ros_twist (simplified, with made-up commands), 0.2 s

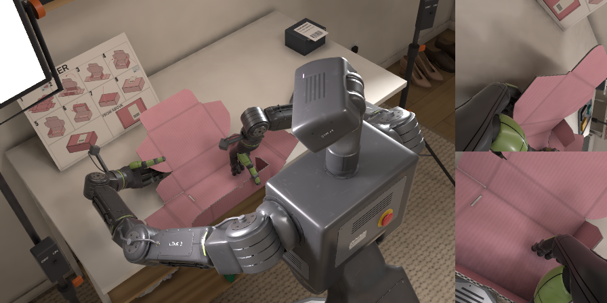R 405 -41 841, -39 8 -92, 92 0 -39, 96, tips 16 -11 123, 21 106 124, 4 106 125, -13 107 122, -27 102 103. L 593 135 889, -30 -95 2, -61 21 77, 80, tips 15 1 125, 21 -94 125, 4 -94 126, -12 -95 122, -27 -95 107. Base. Camera -431 566 2017, 58 -38 -72, -62 -78 -9

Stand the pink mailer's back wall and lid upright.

right_twist: {linear: {x: 0.002, y: -0.002, z: -0.001}, angular: {x: 0.00, y: 0.00, z: 0.00}}
right_gripper: {position: 0.096}
right_thumb: {thumb_x: 0.000, thumb_y: 0.000, thumb_z: 0.000}
right_index: {index_x: 0.000, index_y: 0.000, index_z: 0.000}
right_middle: {middle_x: 0.000, middle_y: 0.000, middle_z: 0.000}
right_ring: {ring_x: 0.000, ring_y: 0.000, ring_z: 0.000}
right_little: {little_x: 0.000, little_y: 0.000, little_z: 0.000}
left_twist: {linear: {x: -0.071, y: -0.061, z: 0.004}, angular: {x: -0.14, y: -0.44, z: -0.27}}
left_gripper: {position: 0.080}
left_thumb: {thumb_x: 0.000, thumb_y: 0.000, thumb_z: 0.000}
left_index: {index_x: 0.000, index_y: 0.000, index_z: 0.000}
left_middle: {middle_x: 0.000, middle_y: 0.000, middle_z: 0.000}
left_ring: {ring_x: 0.000, ring_y: 0.000, ring_z: 0.000}
left_little: {little_x: 0.000, little_y: 0.000, little_z: 0.000}
cmd_vel: {linear: {x: 0.000, y: 0.000}, angular: {z: 0.00}}
